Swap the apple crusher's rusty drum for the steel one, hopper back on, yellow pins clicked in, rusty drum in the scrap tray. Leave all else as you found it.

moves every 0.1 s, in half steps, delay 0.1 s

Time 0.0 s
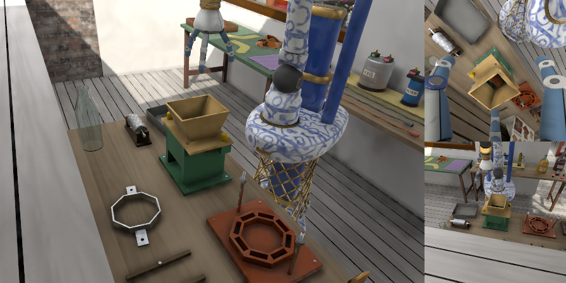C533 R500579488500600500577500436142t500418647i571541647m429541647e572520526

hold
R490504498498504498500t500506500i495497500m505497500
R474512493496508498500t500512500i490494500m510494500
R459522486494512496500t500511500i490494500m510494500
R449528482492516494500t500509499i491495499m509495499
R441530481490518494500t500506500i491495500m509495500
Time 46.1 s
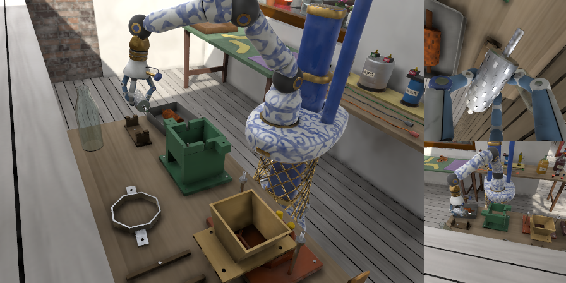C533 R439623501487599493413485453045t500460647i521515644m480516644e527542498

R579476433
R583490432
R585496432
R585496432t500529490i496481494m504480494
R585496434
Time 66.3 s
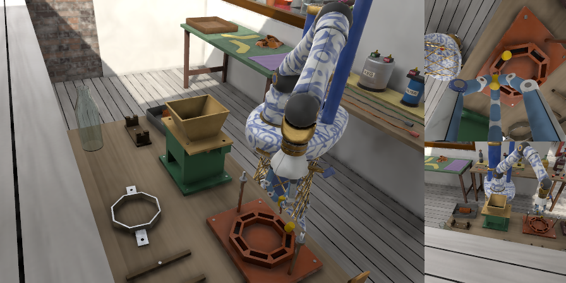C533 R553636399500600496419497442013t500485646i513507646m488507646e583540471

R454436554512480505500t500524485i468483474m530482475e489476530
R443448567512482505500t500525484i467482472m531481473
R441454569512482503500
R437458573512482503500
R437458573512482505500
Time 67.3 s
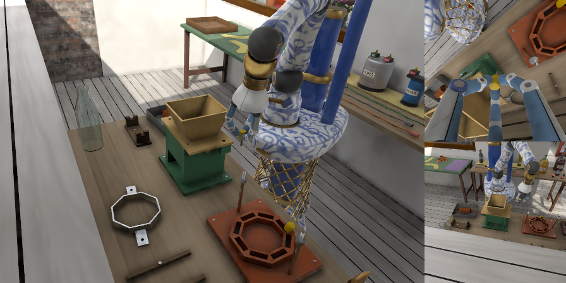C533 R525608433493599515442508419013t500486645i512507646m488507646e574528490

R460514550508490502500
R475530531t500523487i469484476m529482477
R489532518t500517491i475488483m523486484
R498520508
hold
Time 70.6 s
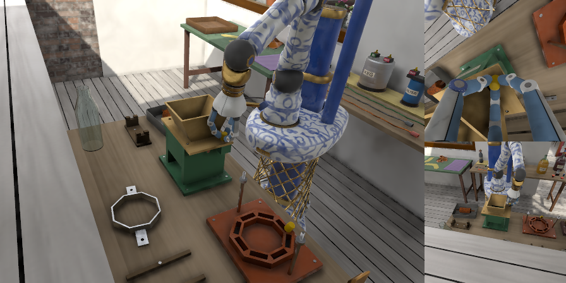C533 R516620445494599515448510415012t500485645i512507646m488507646e571528491

R498518500
R498518500
R498518500
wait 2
R498516500
R498512500
R498506500
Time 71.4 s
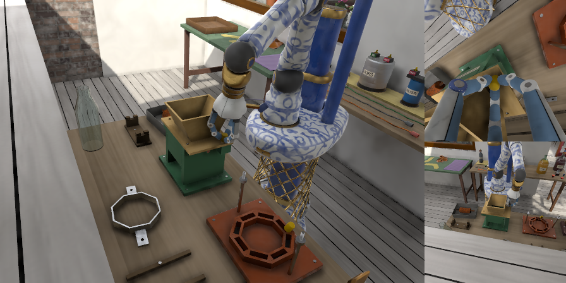C533 R516621445494599515448510415012t500485645i512506645m488506645e571528490

R498502500
R498498502
R498496502
R498496500
R500500500
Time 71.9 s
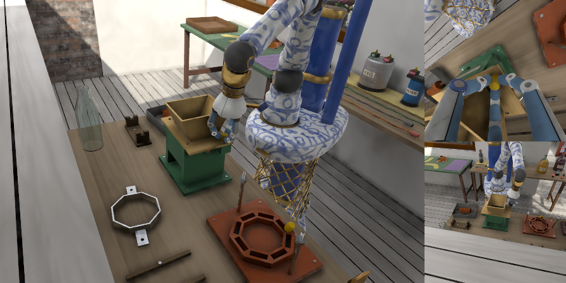C533 R516621445494599515448510415012t500485646i512506646m488507645e571528491

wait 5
R498498500t500519489i476487483m524486483
R498496500t500506497i492496496m508496496
Rt500499500i500501500m499500500
R500494500t500499500i501501500m499500500
R500480498t500499500m499501500
R504462494500498500500t500498499i501501499m499501499
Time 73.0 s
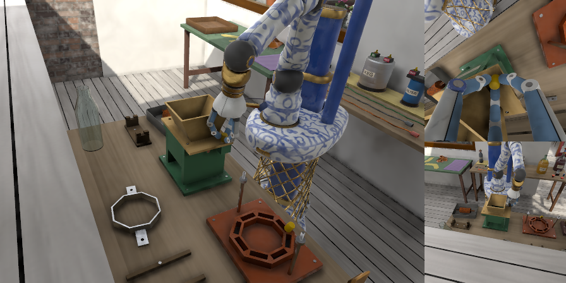C533 R516620445494599515448510415017t500483646i514508647m486508646e571528491

R515452483500490500500t500495499i505503499m495503499
R525454469502482498500t500496500i505503500m495503500
R536474458502472498500t500497501
R544496452500464496500i502502501m498501501
R546506450500462496500t500499501
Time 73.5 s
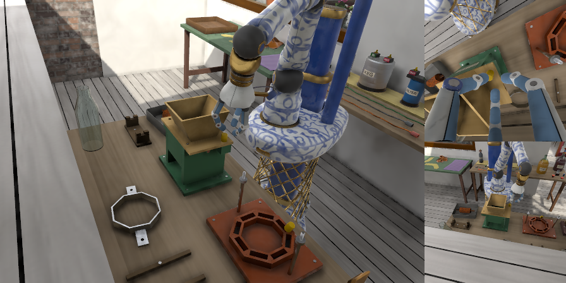C533 R520611438493599515459511409027t500478646i518510646m482511646e572527492

R544508448500462496500
R544510448500462496500i501500500
R546508450500462496500i501500500
R546508450500462496500
R544508450500462496500
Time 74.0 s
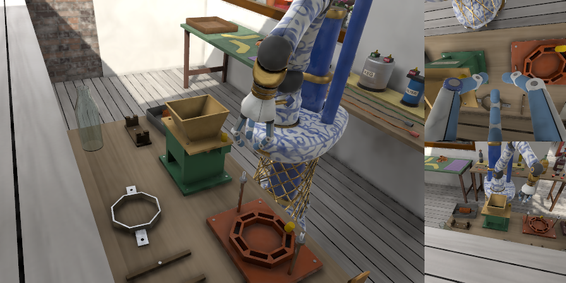C533 R532613425492599513494512401029t500477647i520511647m481511646e575529487

R544508450500464496500
R544508450498464496500
R542512450498462496500
R538516452500462498500
R536522454500462498500e513522469
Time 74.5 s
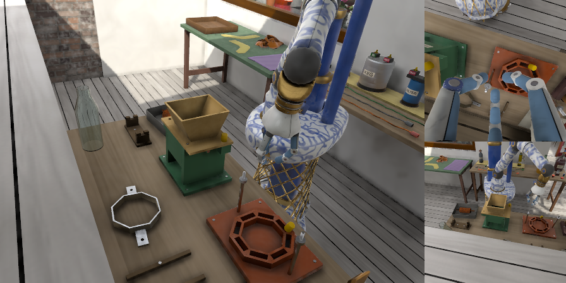C533 R544615411491599510528512405030t500477647i520511647m481511646e576533480

R536526456500462496500
R532532457498462496500
R528538459498464496500
R524544461500464496500
R522548461500462496500
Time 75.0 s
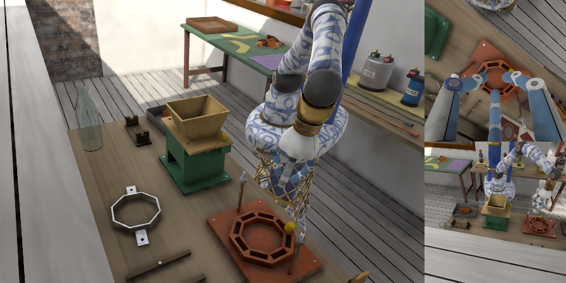C533 R553623400491599508559512420030t500477647i520511647m481511646e578540471

R520552463500462496500
R520552467498464496500
R517544471498468498500
R513534477500476498500
R509518486500486498500
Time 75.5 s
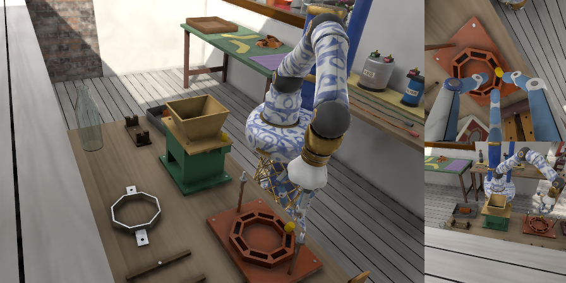C533 R558636390492600506582510444030t500477647i520511647m481511646e578548463

hold
R500498502498500500500
hold
hold
R500516500500498500500
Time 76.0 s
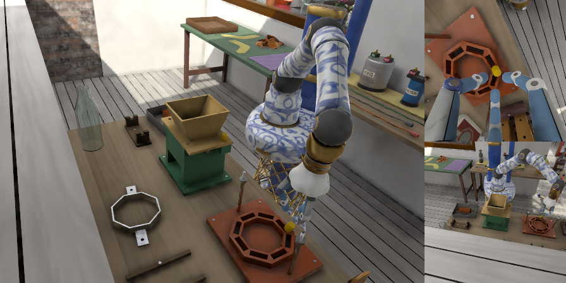C533 R559639388492600505585509449030t500477647i520511647m481511646e577549462

R500534500498494498500
R500544500498494498500
R500544502498494498500t500503500i498499500m502499500
R498540502t500505500i496498500m504498500
R498532502t500505500i496498500
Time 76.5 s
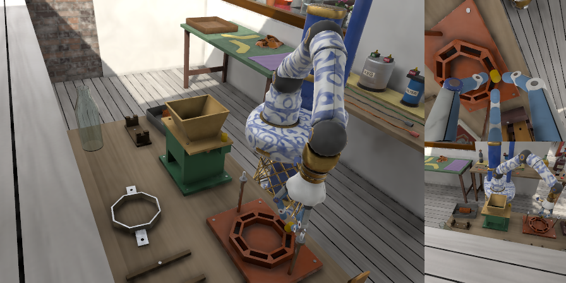C533 R559647389493600504587508452029t500478647i520511647m481511646e577551460

R500518502t500505500i496498500m504498500
R500506500t500505500i496497500m504498500
Rt500505500i496497500m504498500
Rt500500499i498499500m500499500
Rt500510494i487493492m513492492
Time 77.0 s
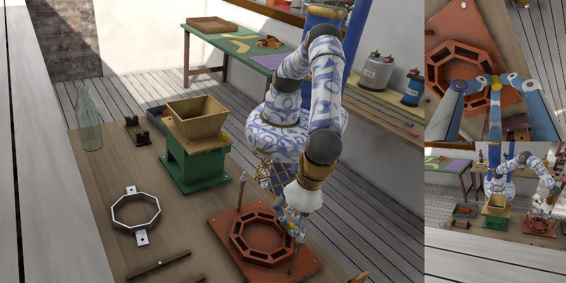C533 R559651389493600504588508453017t500485647i515508647m486509647e576552459

Rt500521488i475486482m525485482
R500498500t500528483i467481473m533481473
R502482500i469482474m532483474
R504464498
R502446500500502500500t500525484
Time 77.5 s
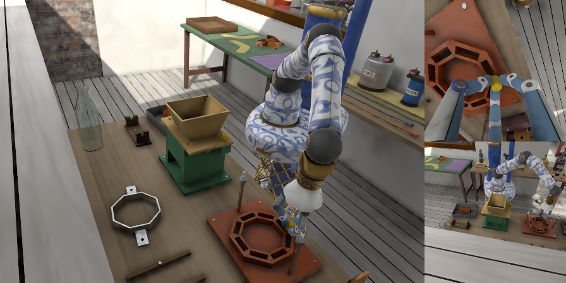C533 R559650389493600504588508453013t500487646i513508646m487507645e576552459

R498432502498506498500
R490416510498508496500e501468530
R481406521496510496500
R462416540496512496500
R443432558496512496500
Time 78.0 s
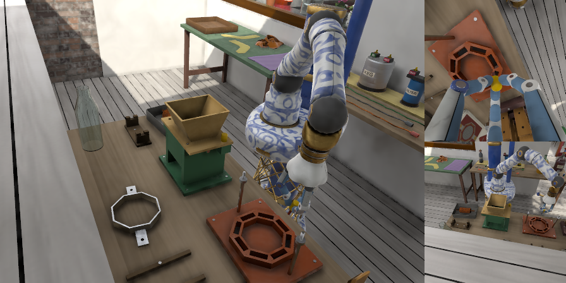C533 R558631390495600502585505448012t500487645i513508646m487507645e576544466

R435446567498510496500
R435448569498510496500
R435450571498512496500
R433450571496512496500
R433450571496510496500
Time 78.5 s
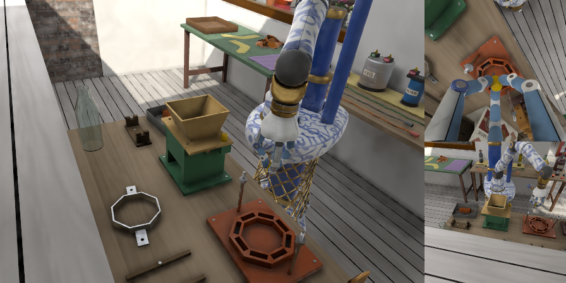C533 R542615407499600498579499439012t500487645i513508646m487507645e570532483

R433450569498510496500
R433450569498510496500
R433450571498512496500
R433450571498512498500
R435452569498510498500
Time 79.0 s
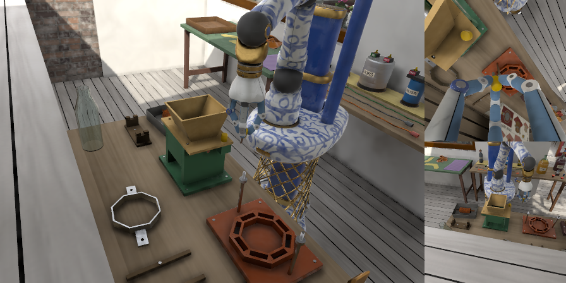C533 R524602426503600494573494432012t500487645i513508646m487507645e566525497

R433452569496510496500
R431454571496510496500
R427466571496512496500
R425478571498512496500
R421488573498512496500
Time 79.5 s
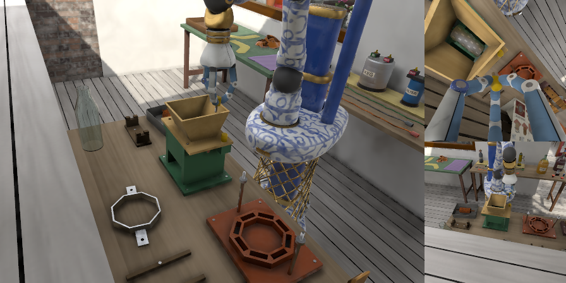C533 R506590444506599490565489425012t500487645i513508646m487507645e563523506

R419496572496510496500
R417500570496510498500
R419502570498510498500e463514486
R419502570496512496500e457518484
R423510567496512496500
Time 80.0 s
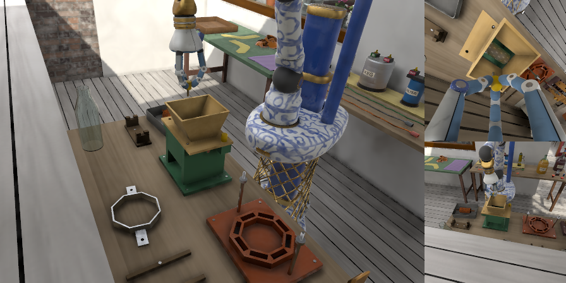C533 R485589464508599486557484419012t500487645i513508646m487507645e555525505

R437540555496512496500
R456572536496512498500
R479586513498510498500
R496582498
R504564490500502500500
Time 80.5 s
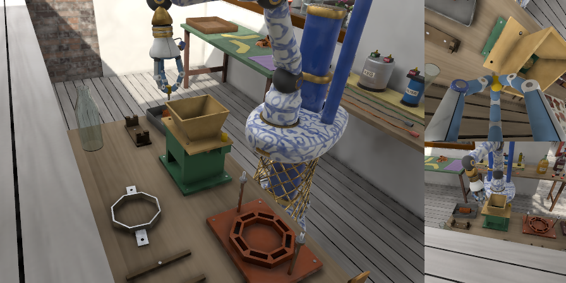C533 R471602475511598482548479415012t500487645i513508646m487507645e544530502

R506542490
R504520492
R502506496
hold
hold
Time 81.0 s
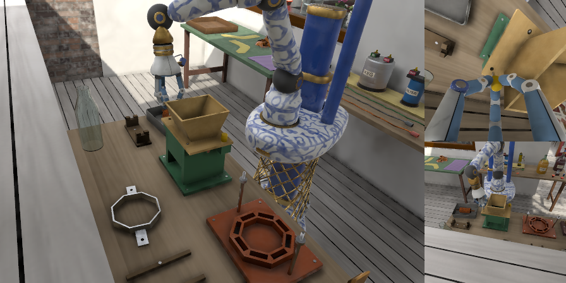C533 R472612474511598482547479414012t500487645i513508646m487507645e543531501

R500500500
R500504500504500502500
R500508500508500504500
R498510498506500504500
R500510500
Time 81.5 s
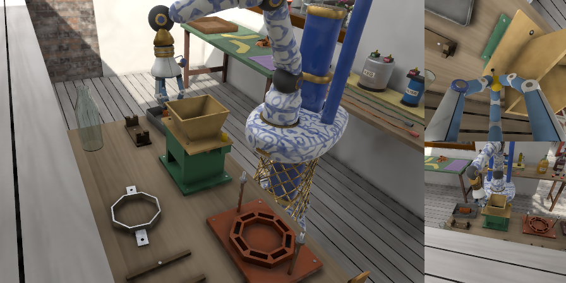C533 R472613474509598485547482414012t500487645i513508646m487507645e544531500

R500510500i469480474m532484474
R500510500
R500510500
R500510500
R500510500
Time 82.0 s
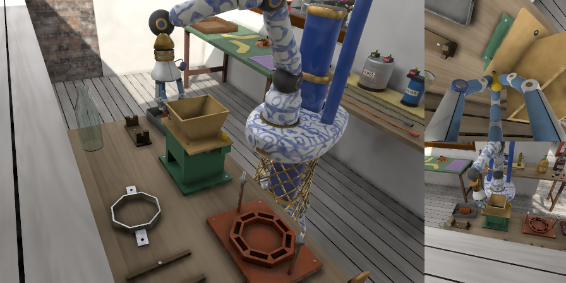C533 R472616474508599485547483414012t500487646i513507646m488508645e543531500

R500510500
R500510500
R500510500
hold
R498504500
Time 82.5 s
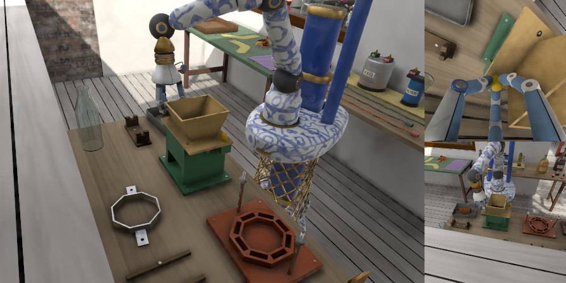C533 R472619474508599485547483414012t500487645i513507646m488508645e543532499

hold
Ri468482474m531483475
hold
R498504500
R498508500
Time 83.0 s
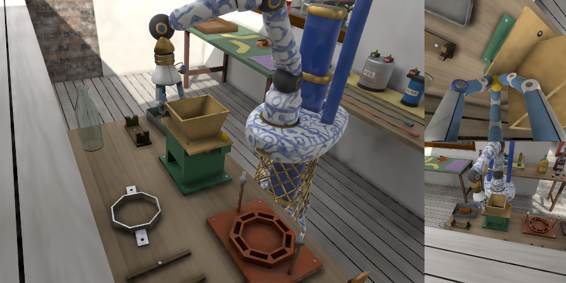C533 R472619474509599485547483414012t500487645i513507646m488508645e543532499

R498512500
R498512500
R498514500
R498516498
R498516498
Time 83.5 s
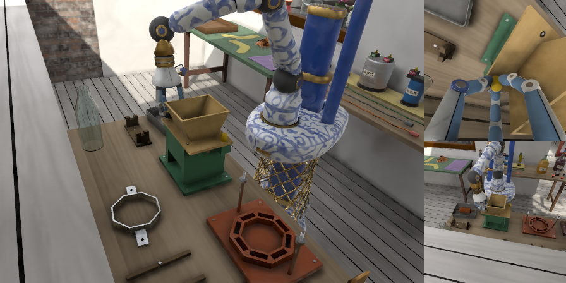C533 R472621474509598485547483414012t500487645i513508645m488508645e542532499

R498516500
R498518500
R498518498
R498520498
Rm530481475
hold
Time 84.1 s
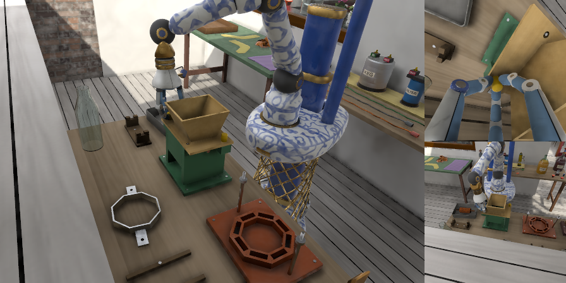C533 R472622474508598485547483414012t500488645i513508645m488509645e542532499

hold
R498518498
R498512498
R498508498
R498504498
R498500498
R498498498
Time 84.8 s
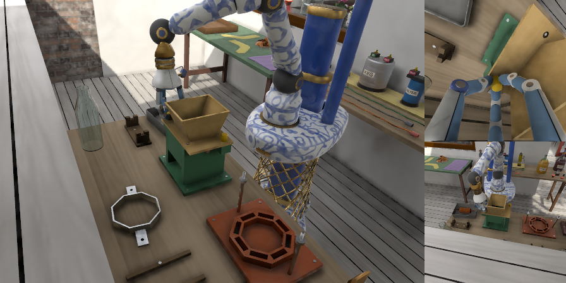C533 R472622474508598485547483414012t500488645i513508645m488508645e542532499

R498500500
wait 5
Rt500515492i481489488m518489488
R498498500t500501499i498499499m502499499
Rt500499500i501500500m499500500
R498496500t500499500i501500500m499500500
R498482502t500499500i501500500m499501500
R498466504t500498499i501501499m498501499
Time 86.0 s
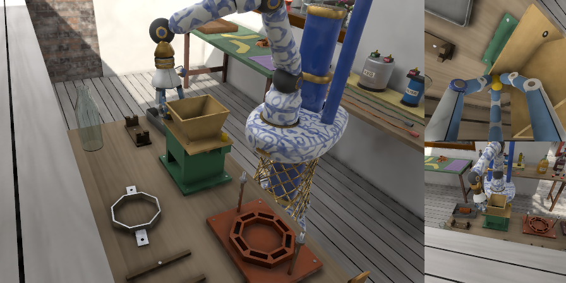C533 R472621474508599485547483414018t500485646i516509646m486509646e542532499

R497444512t500494500i503503500m496502500
R501430520t500494501m495502501
R511422533t500495501
R520418547t500496501i503501501m496502501
R525420557t500491500i507504500m492504500
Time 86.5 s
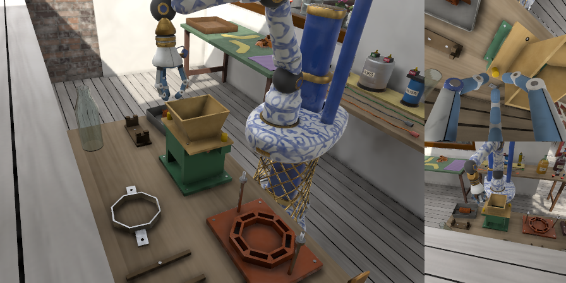C533 R473604479508599485547483414028t500478646i519511646m482511646e546529504

R529426559t500486500i511506500m488507500
R531436557t500483500i514508500m485508500
R530446553502500498500t500482500i516509500m484509500
R524460543t500483500i517510500m484509500
R517474529t500482500i517510500m483509500
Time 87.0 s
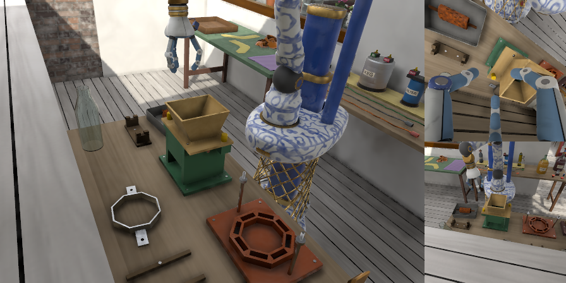C533 R480587494508599485547483414069t500456647i536521647m464521646e556523514

R507488514t500482500i517510500m483510500
R502496504t500482500i516509500m483510500
Rt500484500i516509500m484510500
Rt500482500i516509500m484509500
Rt500488500i512507500m488507500
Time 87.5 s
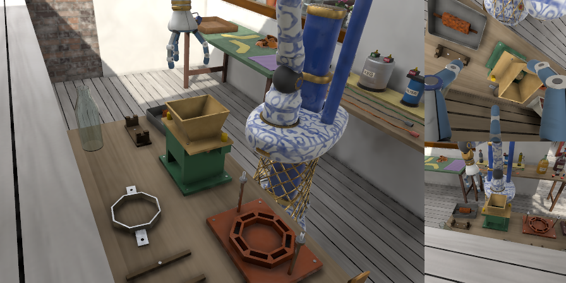C533 R482584497508599485547483414127t500429647i562535647m438536647e558523516

Rt500493500
Rt500497500i502501500
Rt500499500
hold
hold
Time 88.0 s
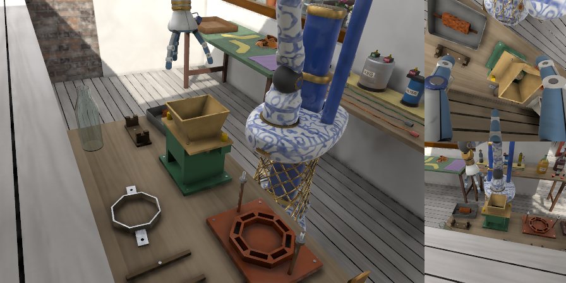C533 R482585496509599485547483414142t500418647i571541647m429541647e558523516

hold
hold
hold
hold
hold
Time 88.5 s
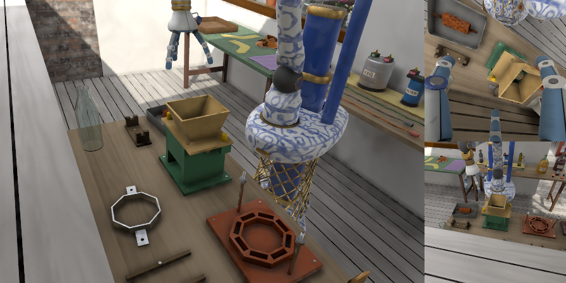C533 R482585496509599485547483414142t500418647i571541647m429541647e558523516

hold
hold
hold
hold
hold
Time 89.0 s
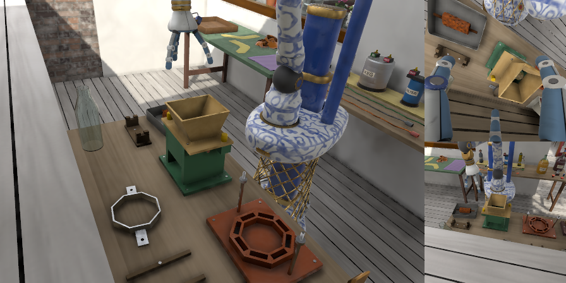C533 R482585496509599485547483414142t500418647i571541647m429541647e558523516

done
